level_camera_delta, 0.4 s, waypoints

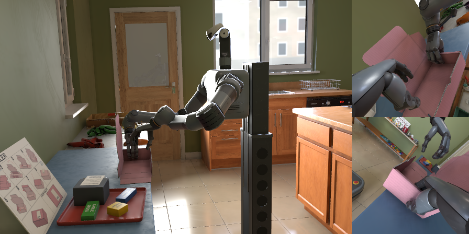R -256 526 1882, 2 99 -12, 18 -12 -98, 5, tips 17 47 122, 26 69 124, 6 68 123, -14 67 120. L -190 414 1687, -23 97 6, 88 24 -41, 52, tips 17 -12 123, 27 -80 125, 6 -81 124, -16 -81 121. Base. Camera 1351, -1 16 99, 100 4 0

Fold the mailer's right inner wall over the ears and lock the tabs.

R505502506501501500495t502507497i500492498m500497499r500498499 L498499482498503495500t500500500i500501500m500500500r500500500 B500500500
